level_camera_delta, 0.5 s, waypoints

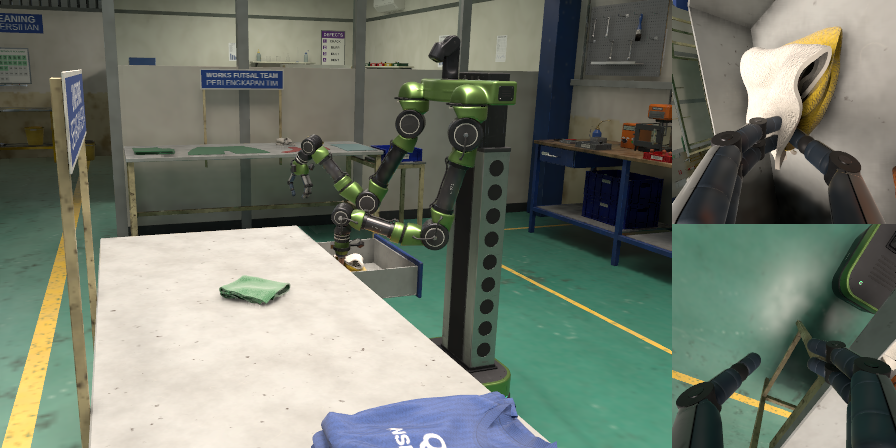R -154 538 2788, 0 100 -1, 77 0 -63, 50, tips 0 -34 145, 12 33 146, -12 33 147. L 29 727 2417, -1 70 72, 1 72 -70, 2, tips 0 10 146, 12 -9 147, -12 -9 147. Base. Camera 1441, 0 23 97, 100 -1 0

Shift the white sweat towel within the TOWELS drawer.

R500500500500500500499t500500500i500501500m500501500 L514513486500500500498t500472484i500523489m500522489 B500500500
